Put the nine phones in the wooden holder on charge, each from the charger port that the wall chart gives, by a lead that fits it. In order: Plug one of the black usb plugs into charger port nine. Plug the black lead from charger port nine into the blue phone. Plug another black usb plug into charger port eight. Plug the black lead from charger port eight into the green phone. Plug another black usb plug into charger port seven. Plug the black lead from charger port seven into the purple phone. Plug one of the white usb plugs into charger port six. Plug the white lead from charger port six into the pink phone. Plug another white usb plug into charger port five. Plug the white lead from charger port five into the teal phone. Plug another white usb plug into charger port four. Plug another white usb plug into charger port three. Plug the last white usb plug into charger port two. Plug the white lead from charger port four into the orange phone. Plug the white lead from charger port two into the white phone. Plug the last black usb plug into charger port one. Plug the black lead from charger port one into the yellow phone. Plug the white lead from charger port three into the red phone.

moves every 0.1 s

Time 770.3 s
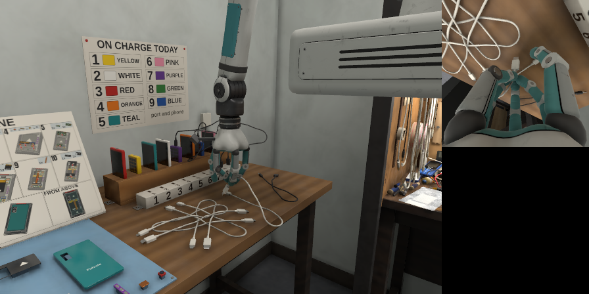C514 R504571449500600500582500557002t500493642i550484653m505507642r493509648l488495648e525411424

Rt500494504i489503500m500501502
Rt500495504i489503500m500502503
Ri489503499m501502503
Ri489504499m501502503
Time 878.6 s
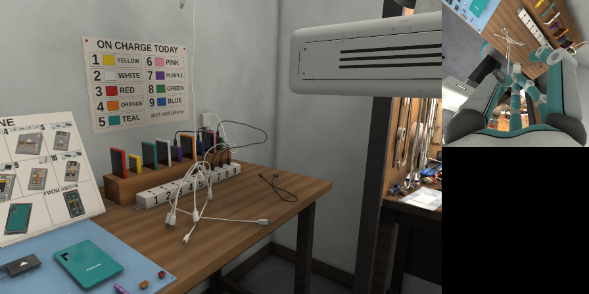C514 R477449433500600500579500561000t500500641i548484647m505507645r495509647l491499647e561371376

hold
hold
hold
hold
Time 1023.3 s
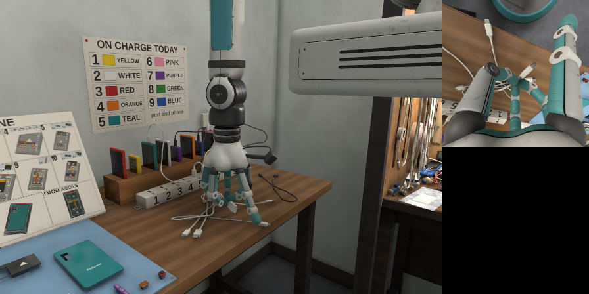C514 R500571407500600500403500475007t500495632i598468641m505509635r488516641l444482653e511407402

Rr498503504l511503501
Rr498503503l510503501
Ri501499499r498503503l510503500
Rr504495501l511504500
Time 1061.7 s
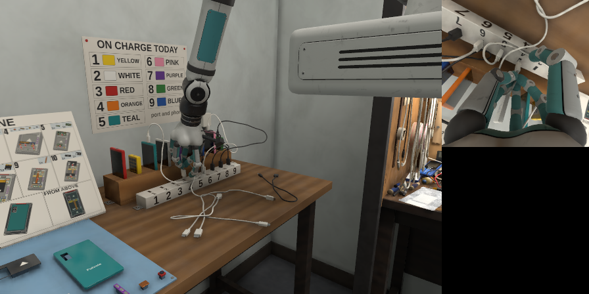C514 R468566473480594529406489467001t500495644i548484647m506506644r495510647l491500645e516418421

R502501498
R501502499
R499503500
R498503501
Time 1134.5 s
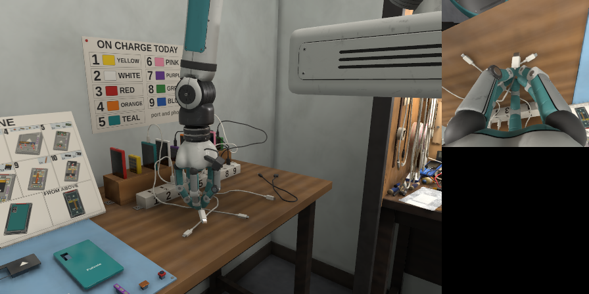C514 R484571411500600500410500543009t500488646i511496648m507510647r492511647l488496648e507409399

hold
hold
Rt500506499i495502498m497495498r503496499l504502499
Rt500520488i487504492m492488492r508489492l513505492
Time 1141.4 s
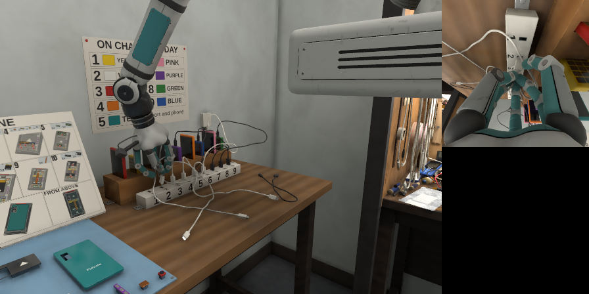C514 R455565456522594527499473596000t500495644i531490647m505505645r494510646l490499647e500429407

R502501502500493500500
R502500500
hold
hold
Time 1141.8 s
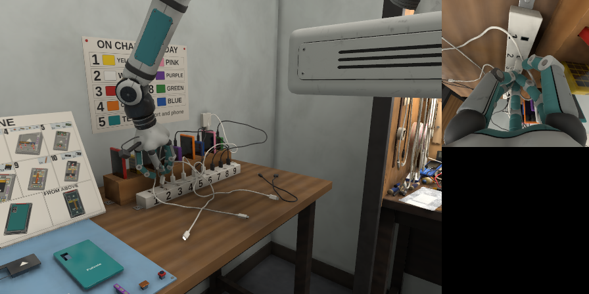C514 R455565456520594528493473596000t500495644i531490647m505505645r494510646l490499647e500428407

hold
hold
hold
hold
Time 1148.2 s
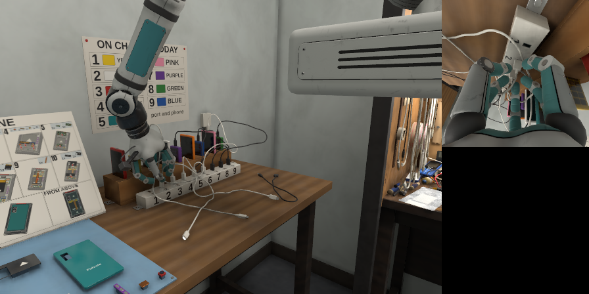C514 R453568456525589539475467591029t500474646i531490647m512516645r487518647l480494647e497434403

Rm505507502
hold
hold
hold
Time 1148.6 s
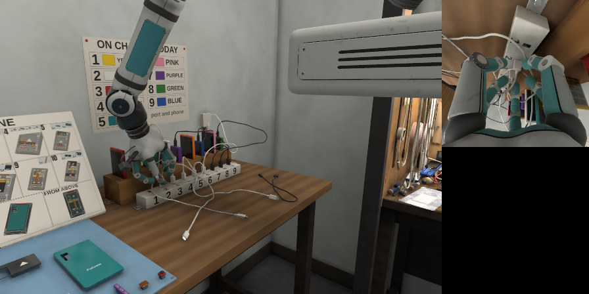C514 R453568456525589539475467591041t500464646i531490647m516522647r487518647l479493646e497434403

hold
hold
R497493495
R492486489
R491478483
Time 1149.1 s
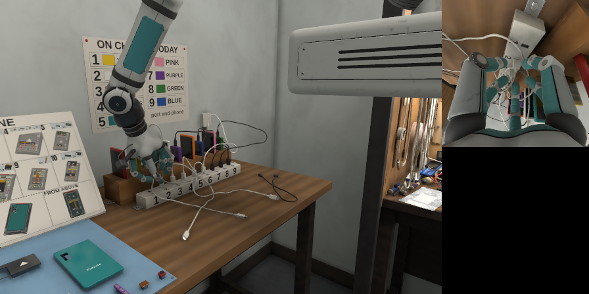C514 R452566454525589539475467591042t500464646i531490647m516522647r487518647l479493646e496432402

R495473480499500501500
R504473481495500503500
R511477482490500505500
R516481483487500507500
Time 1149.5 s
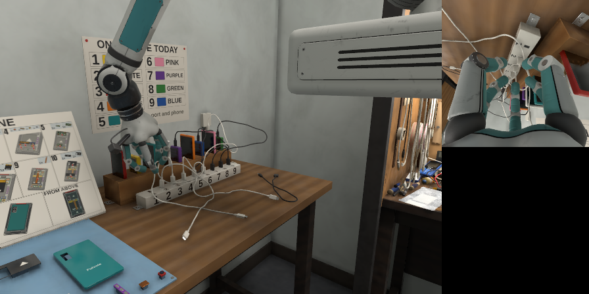C514 R451555445521592533476473593042t500464646i531490647m516523647r487518647l479493646e500420398

R517484484487500507500
R516486487489500507500
R513489490491500506500
R508494494
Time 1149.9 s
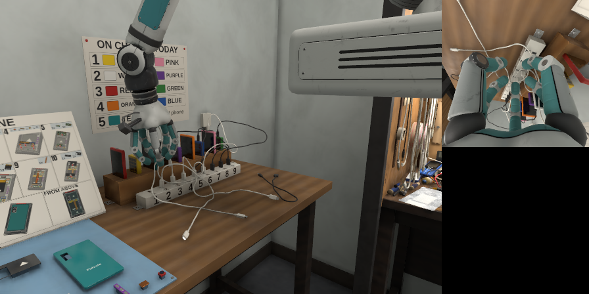C514 R457550439511598518477485596042t500464646i531490647m516523647r487518647l479493646e508409399

hold
hold
hold
hold
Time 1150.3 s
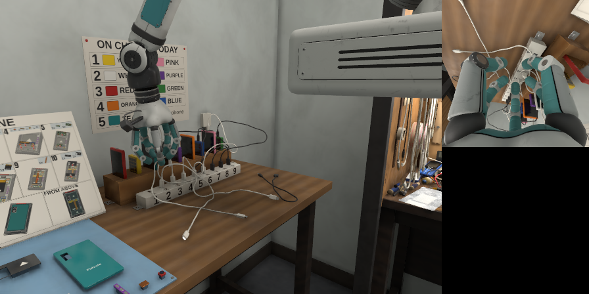C514 R457549438511598517478486596042t500464646i531490647m516523647r487518647l479493646e508408399

R502498500500500501500
hold
hold
hold
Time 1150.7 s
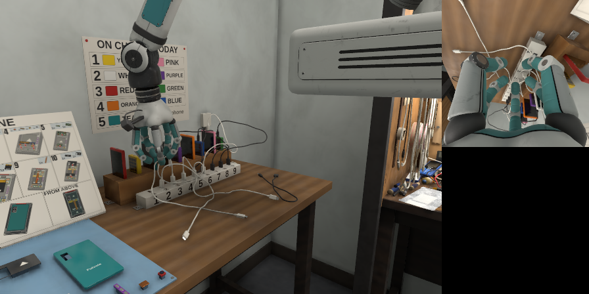C514 R457549438510598517478486596042t500464646i531490647m516523647r487518647l479493646e508408399

R517498492499499499500t500496496i569477492m507510496r502497486l439480502
R533497485498495499500t500500492i582473482m505507492l408470483
R536496484496485498500t500504489m503503488
R532496487494476496500t500508490m498497489
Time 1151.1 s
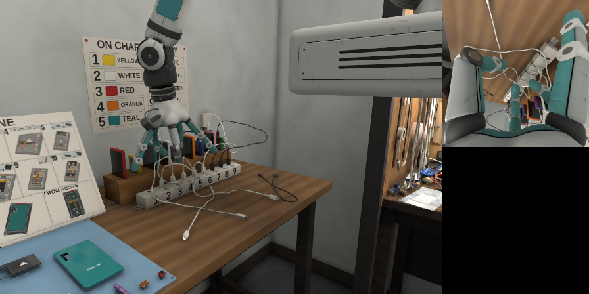C514 R469548432510599514463491592042t500465637i607465634m520527637r490514633l396466637e512402398

R529498490493472496500t500510493m496494493
R528499493493472496500t500507497m494493497
R529501497493473497500t500505499i501500499m494492499
R529502501493474498500t500505500m494492500
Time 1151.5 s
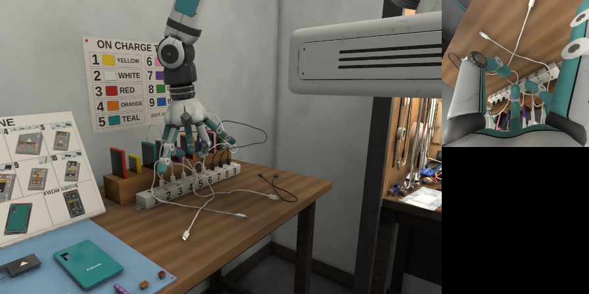C514 R481548430510599508429502570030t500474633i613463629m514519633r489515633l389464631e517398399

R529504506493476498500t500506500m497496500
R527505510494476499500t500505500m497496500
R527507512495476500500t500505500
R526507513495477500500t500502498i499500501m498497498r502497498l499500499
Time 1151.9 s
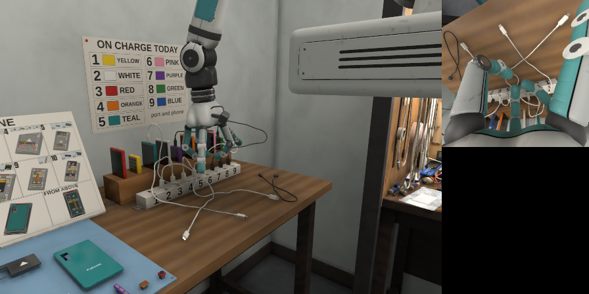C514 R492551434509600503409507540021t500481633i613463629m511515633r489515633l389464631e522397404

R526507514495478500500t500501500i501500500m500499500r500499500l498500498
R525507515496478501500t500501500
R526507514497477502500r499501501l497499497
R526507514497477502500
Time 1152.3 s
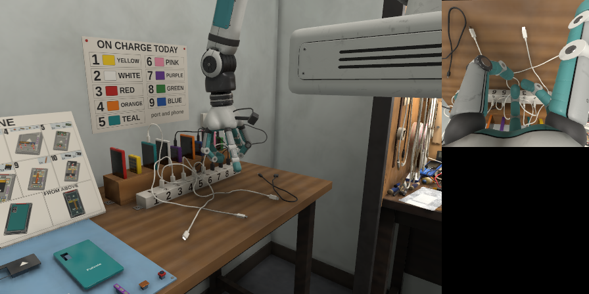C514 R502555440507600500401507508020t500482632i612464630m511514633r490514632l389464631e526398411

R525507514497478502500
R525507514498478502500
R525507514499478502500
R525507514499478502500
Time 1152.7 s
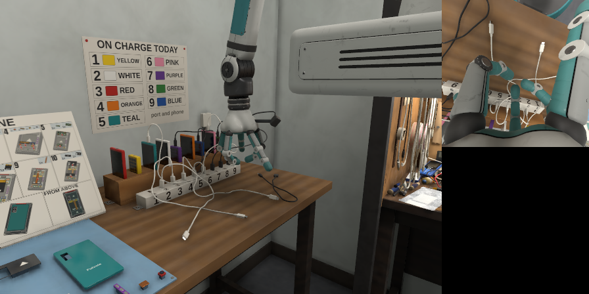C514 R513558446504600498403503475020t500482632i612464630m511514633r489514633l388464630e532400418

R525507514499478502500
R526508514500478502500
R526508514500478502500
R526509514501480502500
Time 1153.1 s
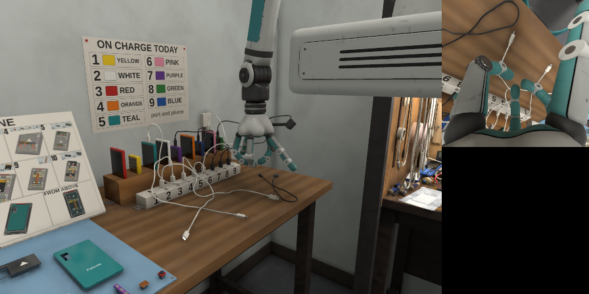C514 R523562452501600498416500446020t500482632i612464630m511514633r489514633l388464630e538402425

R525513514501488502500
R522516512502496501500
R514511508
hold
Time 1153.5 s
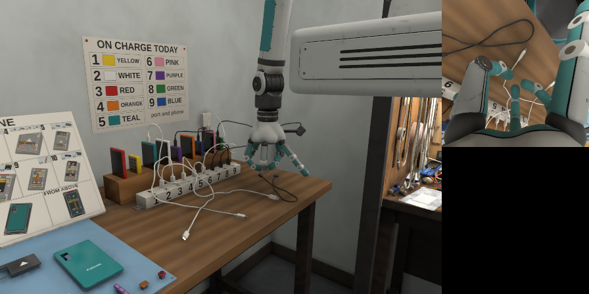C514 R531567456500600500420500440020t500482632i612464630m511514633r489514633l388464630e543406431

hold
hold
hold
hold
hold
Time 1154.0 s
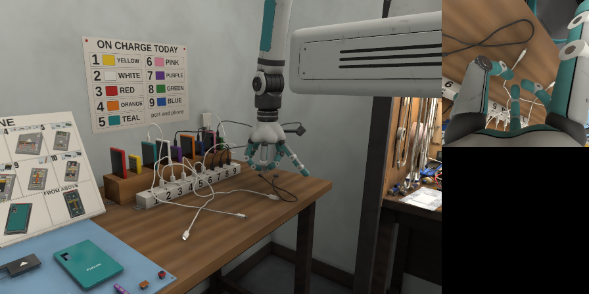C514 R531567456500600500420500440020t500482632i612464630m511514633r489514633l388464630e543406431

R500510498500496500500
R500521497500492500500
R499526496500490500500
R499525497500491500500
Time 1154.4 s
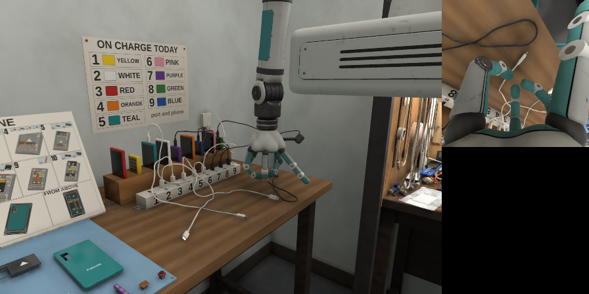C514 R530573455500600500425500434020t500482632i612464630m511514633r489514633l388464630e540412435

R500525498500495500500
R501524499500498501500
R501521499
R501517500
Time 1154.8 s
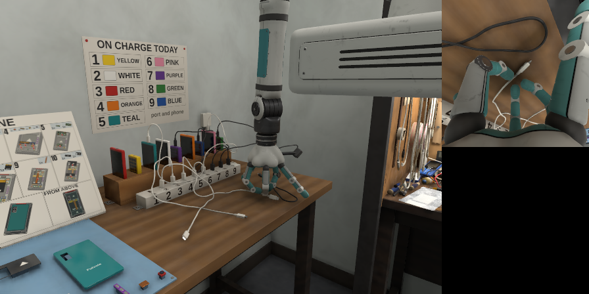C514 R530585455500600500430500429020t500482632i612464630m511514633r489514633l388464630e538422439

R501512500
R501507500
R501503499
hold
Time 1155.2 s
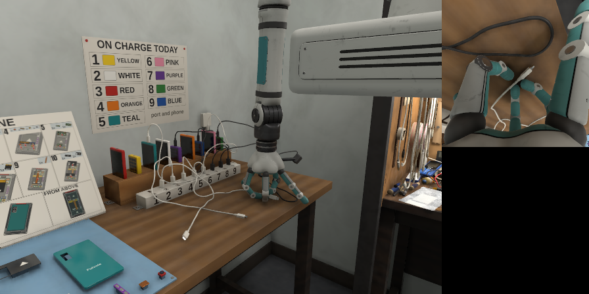C514 R530588455500600500430500429020t500482632i612464630m511514632r489514632l388464630e537425441

Rm500501500
hold
Rt500501500m499499500r501499500l499500499
Rt500504500m497497500r503496500
hold
Rt500504501m497497501
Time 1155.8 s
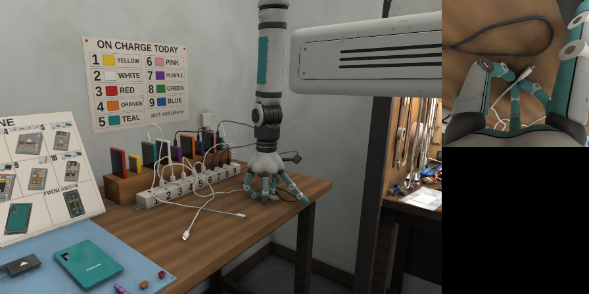C514 R530589455500600500430500429012t500486632i612464630m508512632r492511632l389464631e537425441

Rt500504501m498497501r503497501
Rt500504501m498497501r503497501
Rt500504500m497496500r503497500
Rt500505500m497496500r503496500
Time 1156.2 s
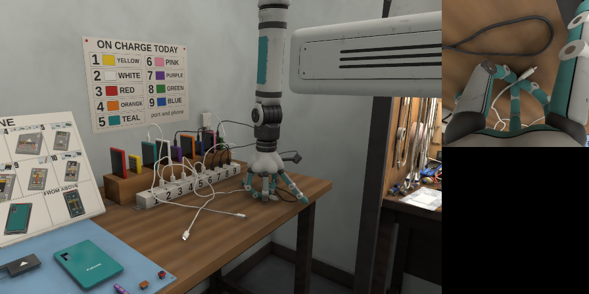C514 R530588455500600500430500429006t500490633i612464630m507509633r493508633l390464632e537425441

Rt500505500m497496500r504496501
Rt500505500m499499500r504496501
Rt500501499m498499499r502499499
Rt500508494i499500501m494493494r505494494l499500499
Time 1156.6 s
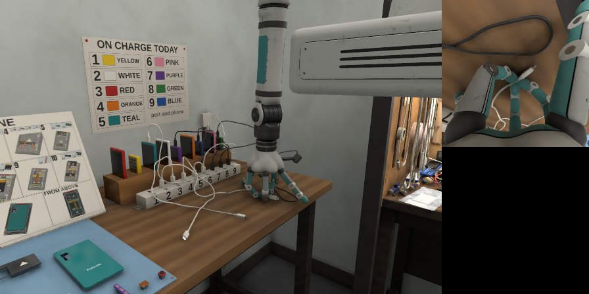C514 R530588455500600500430500429003t500492634i612464630m507508634r494507634l390464632e537425441

Rt500514488i496501503m491488489r509489489l502500502
Rt500517484i493502506m489486485r511486485l505501504
Ri493502506m489486486r511487486l507502505
Ri494502505l507502505
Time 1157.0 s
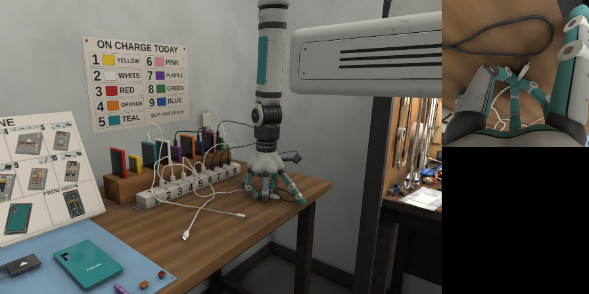C514 R530588455499600500430500429000t500494632i606466635m506506632r494506632l393465634e537425441

Rt500516486i494502505
Rl506502505
Ri496501503
R501499498
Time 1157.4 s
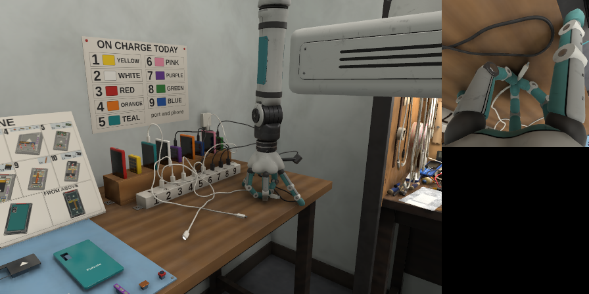C514 R530588455499600501430500429000t500494632i603467638m506506632r494506632l393466635e537425441

R501494499l506502505
R501487499l507502505
R501477499t500514488m490488489r510488489
R501469499t500511491i498501501m492491492r508491492l503501502
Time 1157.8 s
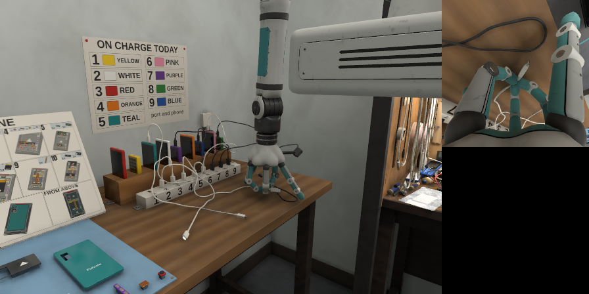C514 R530581455500600500430500429000t500493632i600467640m506506632r494506633l403468642e538420439

R501465500t500508495i498501501m494494495r506493495
R501467500t500509493m494493494r506493493
R500480500i497501502l497499498
R500493499t500508493i496501502m494493494r506493493
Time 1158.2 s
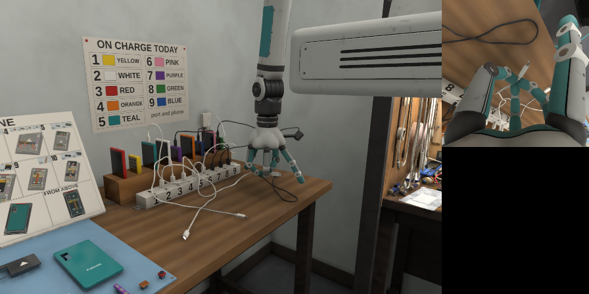C514 R530571455500600500430500429000t500493633i597468641m506507633r494507634l404469642e541409433

hold
hold
Ri498501501
Ri495502502r504495500l495498496
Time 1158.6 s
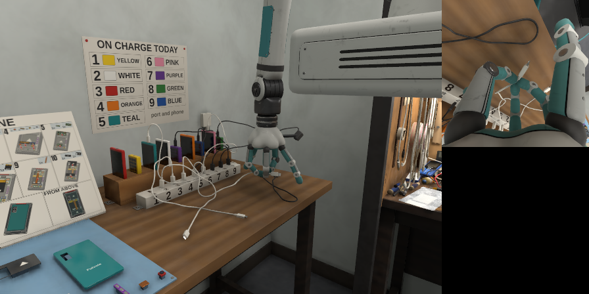C514 R530571455500600500430500429001t500493633i594470643m506507633r494507634l402468642e541409433

Ri496501501r494509507
Rl506502504
Ri496501501r493510507l514505508
Ri495502501r495507505l514505508
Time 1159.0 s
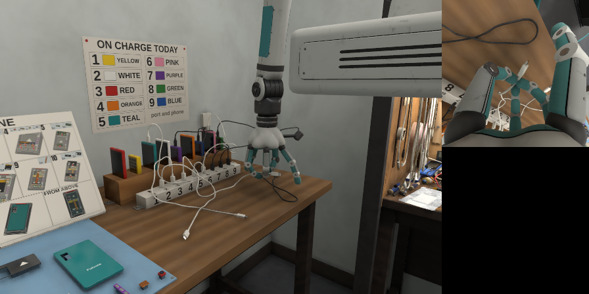C514 R530571455500600500430500429007t500493633i588471645m506507633r489516641l411471647e541409433

Ri495502502r497504504l515505507
Ri495502501r497504504l515505506
Ri495502501l515505505
Rr498503503l516505504
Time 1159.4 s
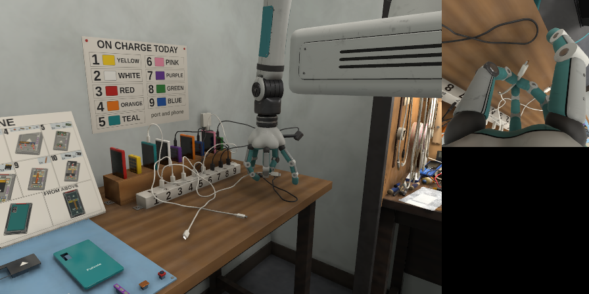C514 R530571455500600500430500429011t500493633i582474646m506507633r486520645l428477654e541409433

Ri497501500l516505504
Rr499501501l516505503
Rl516505502
Rl516505501
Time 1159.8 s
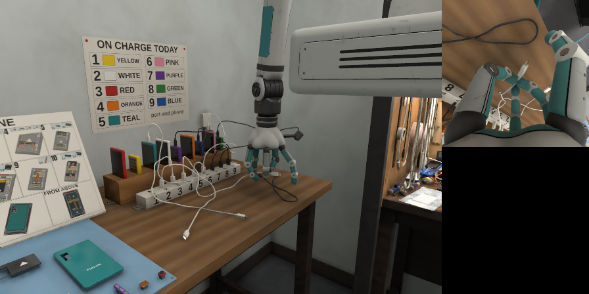C514 R530571455500600500430500429012t500493633i579474646m506507633r485521647l446483657e541409433

Rr504495501l516505500
Rl516505499
Rr504495500l516505498
Rr504494500l516505498
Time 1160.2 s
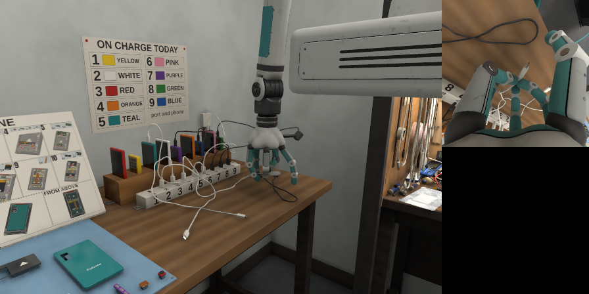C514 R530571455500600500430500429008t500495632i579474646m506508634r488517648l465489656e541409433

Rr504494500l516505497
Rr504494500l515505496
Rr504494498l515505495
Rm494493494l513504495
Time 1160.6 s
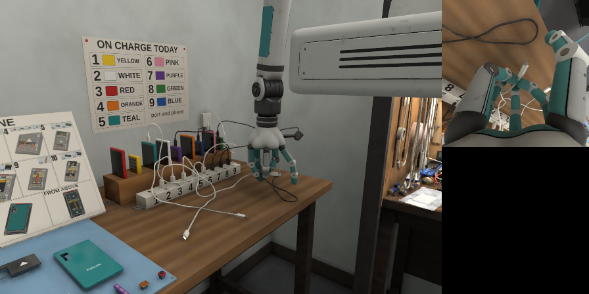C514 R530571455500600500430500429003t500494633i579474646m506508634r493510647l482494652e541409433

Rr502497499l511503495
Rl508503496
Rl505502497
hold
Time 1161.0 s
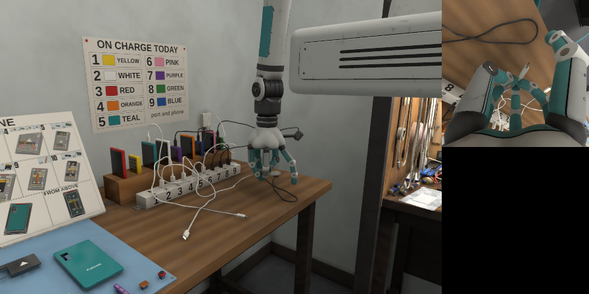C514 R530571455500600500430500429002t500495632i579474646m506508634r494510647l491496648e541409433

hold
Rt500507501i487504503m496494500r499500500l500501499
Rt500508502i485505503
Rt500509501i489503503m496494500
Rt500509500i492503503m497494500
